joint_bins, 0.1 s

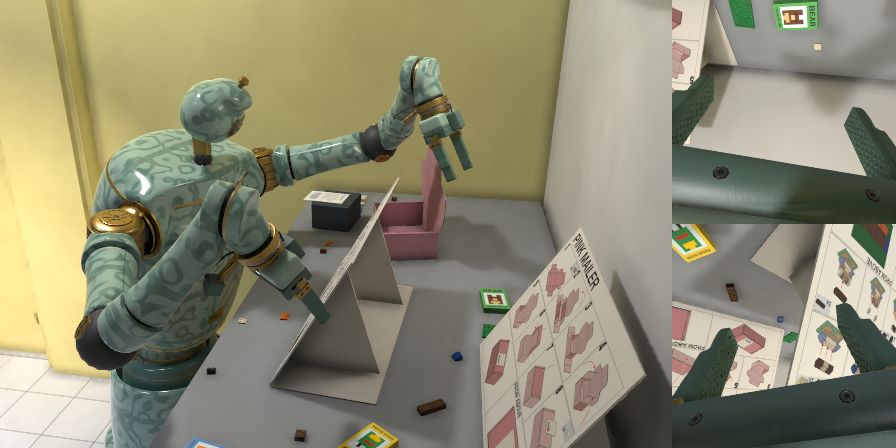R joints 98 49 -32 91 148 -139 30, 596 -287 1008, 24 47 -85, -90 43 -2, 84. L joints 122 28 -53 76 125 -142 98, 676 209 1090, 48 -7 -87, -2 100 -9, 110. Torso joints 126. Base. Camera 1036 -994 1495, -44 81 -39, 88 47 -1

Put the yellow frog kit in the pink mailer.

128 126 124 115 125 125 116 194 124 121 126 111 118 130 125 255 128 128 128 128
